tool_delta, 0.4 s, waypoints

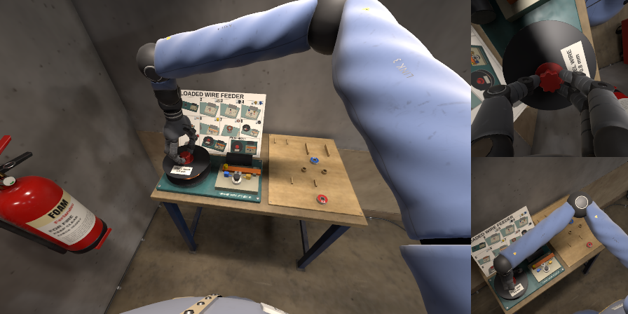R -211 502 517, -1 100 -1, -58 -1 -81, 31, tips 0 -28 176, 15 27 178, -15 25 178. Camera 613, 0 71 71, 100 0 0

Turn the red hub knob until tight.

R502498498500500592485t500518494i500489497m500486495
